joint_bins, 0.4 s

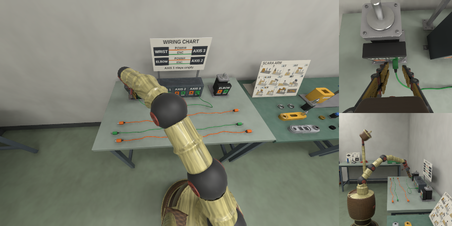R joints -51 42 5 61 -14 53 39, 601 619 76, 35 11 -93, 32 -95 0, 42. Torso joints 39. Camera 49 218 701, 58 15 -80, 26 -96 0

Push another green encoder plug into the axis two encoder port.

127 112 129 141 133 126 112 81 128
